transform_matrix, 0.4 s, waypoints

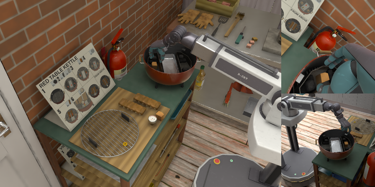R 709 -108 1097, 1 -3 -100, 97 -26 1, 47, tips 15 17 122, 24 79 123, 7 79 123, -8 31 78, -18 32 71. Base. Camera 315 977 1981, 29 -64 -71, -91 -42 1
matrix: 0.258 0.966 0.005 0.709 0.966 -0.258 -0.030 -0.108 -0.028 0.013 -1.000 1.097; gripper: 0.047; thumb: 0.015 0.017 0.122; index: 0.024 0.079 0.123; middle: 0.007 0.079 0.123; ring: -0.008 0.031 0.078; little: -0.018 0.032 0.071
base: 0.000 0.000 0.000

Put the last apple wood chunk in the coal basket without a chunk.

matrix: -0.197 0.979 0.050 0.689 0.979 0.200 -0.052 -0.070 -0.061 0.038 -0.997 1.102; thumb: 0.015 0.016 0.122; ring: -0.008 0.032 0.078
